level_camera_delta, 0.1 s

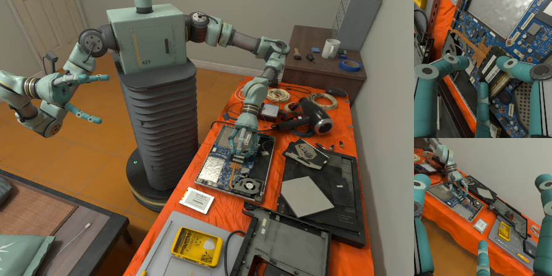R -318 355 580, 100 7 0, -1 4 -100, 142, tips 0 -82 147, 71 41 147, -71 41 147. L 127 632 612, -25 68 -69, -69 37 62, 43, tips 0 30 146, 26 -15 146, -26 -15 146. Camera 684, 0 68 74, 100 0 0

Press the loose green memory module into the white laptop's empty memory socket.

R500500500500500500500 L500508500500500500501t500500500i500500500m499500500
